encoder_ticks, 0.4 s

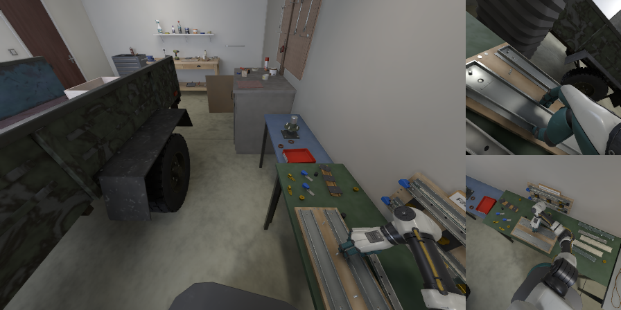R joints 14 41 84 77 -106 -95, 374 -390 36, 0 0 -100, -16 99 0, 48, tips 15 18 124, 24 79 126, 7 82 126, -10 43 56, -22 42 50. Torso joints 445. Base. Camera 75 11 698, 75 16 -64, 20 -98 0
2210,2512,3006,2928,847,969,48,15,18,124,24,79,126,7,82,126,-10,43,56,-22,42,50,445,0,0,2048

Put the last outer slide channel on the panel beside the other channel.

2213,2508,3001,2922,841,968,33,19,60,108,21,54,120,5,59,118,-11,43,56,-22,42,50,445,0,0,2048
